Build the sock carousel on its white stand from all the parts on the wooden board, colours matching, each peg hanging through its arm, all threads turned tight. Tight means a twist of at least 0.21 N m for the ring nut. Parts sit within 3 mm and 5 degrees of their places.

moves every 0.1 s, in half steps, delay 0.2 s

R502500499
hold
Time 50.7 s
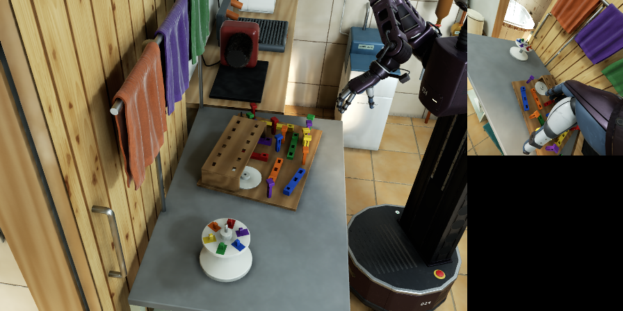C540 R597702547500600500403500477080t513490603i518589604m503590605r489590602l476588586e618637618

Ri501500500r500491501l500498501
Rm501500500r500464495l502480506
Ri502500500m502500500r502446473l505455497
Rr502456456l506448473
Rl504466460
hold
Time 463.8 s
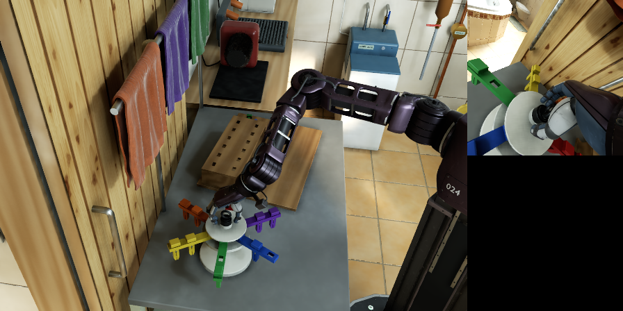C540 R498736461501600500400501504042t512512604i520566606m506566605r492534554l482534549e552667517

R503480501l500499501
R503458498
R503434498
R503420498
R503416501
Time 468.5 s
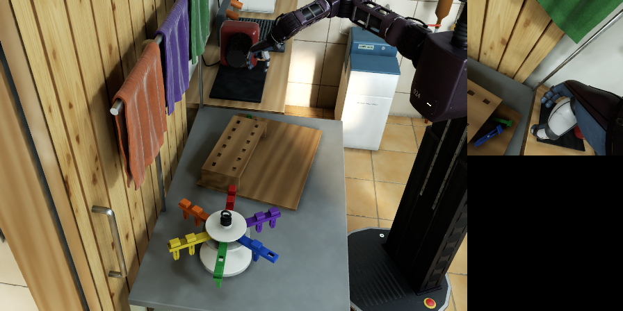C540 R524711620500600500410500545042t512512604i520566606m506566605r492534556l482533550e599662652

Rt500483500i495518499m499475474
Rt501481498i495518497m500476464
Ri496511497m501486470
hold
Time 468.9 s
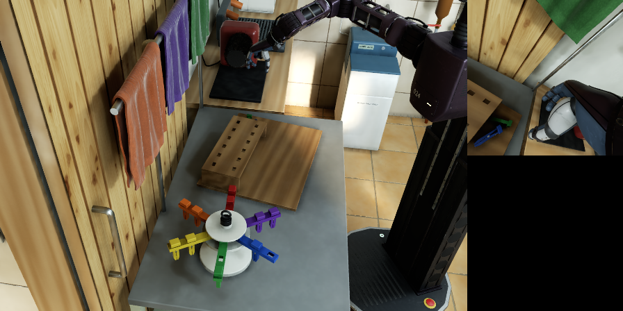C540 R524711621500600500410500545048t512503606i517578607m504550594r492534556l482533550e599662652

Rm500499493
Ri499501500
hold
R503502498
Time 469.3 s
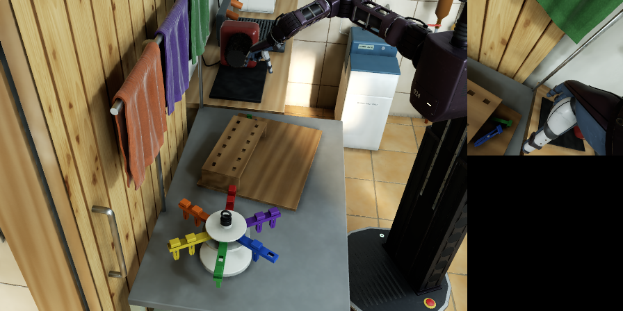C540 R524711621500600500410500545060t513490603i513588604m505537564r492534556l482533550e599662652

R504508495498496497500
R504516488493492493500
R507526481488488489500e497512499
R511538472483484485500e498520501
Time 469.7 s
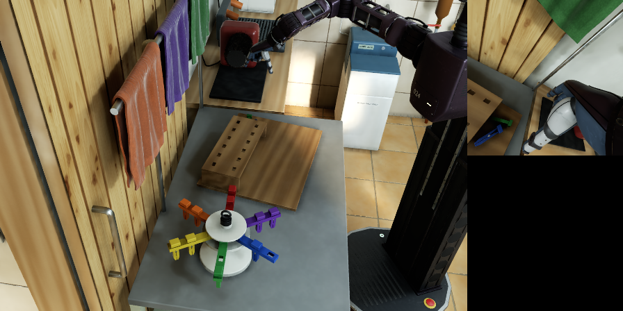C540 R524712620501600499410502543060t513490603i513589604m505536563r492534556l482533550e599663652

R515546467478478481500e498526501
R515550464471474480500e499528503
R516550462468474483500
R514546463464476488500
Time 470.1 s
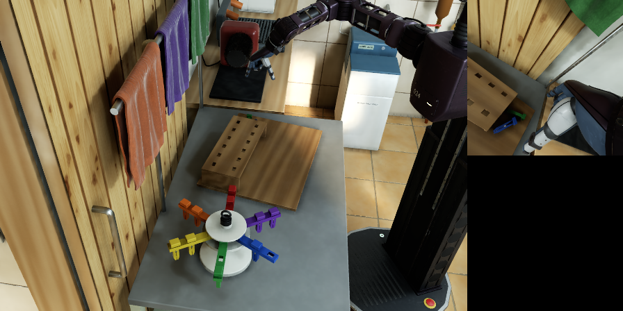C540 R526718615511599489407514533060t513490603i513589604m505536563r492534556l482533550e599666652

R512542464460478492500
R507538470456480497500
R500532478457486503500e512538504
R495528492459492510500e523560509
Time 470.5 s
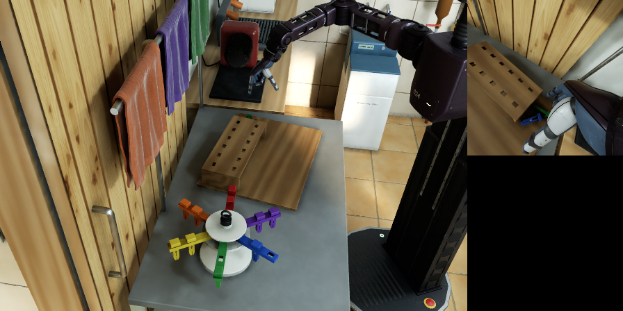C540 R529728608524592469405529511060t513490603i513589604m505536563r492534556l482533550e599670652

R490524506461500513500e520556509
R484520520466506517500e523540509
R477516531471512521500e523528509
R477516543479516523500e523524509
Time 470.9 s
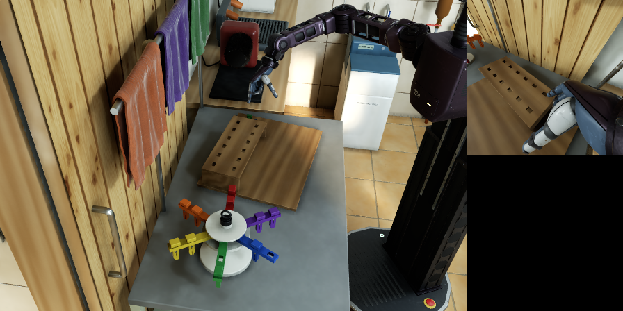C540 R528733605523581446403525497060t513490603i513589604m505536563r492534556l482533550e602679653

R477514550483518522500e523520509
R481512552488520519500e520514509
R484510550494520516500e519516507
R487508546497518514500e518512505
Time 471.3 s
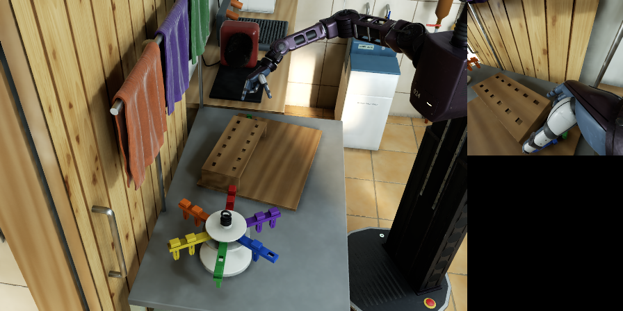C540 R522736612506573432401511503060t513490603i513589604m505536563r492534556l482533550e606684655

R491508539499514510500e509508504
R496504527500510507500
R499502513
hold
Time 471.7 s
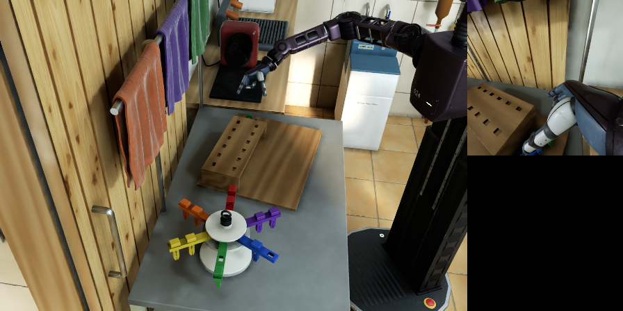C540 R519738622490571430401502515060t513490603i513589604m505536563r492534556l482533550e609686656

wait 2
R501498497
R501500497t500507501i500495501
R501522497t500516501i500488501
R501550497i500488501
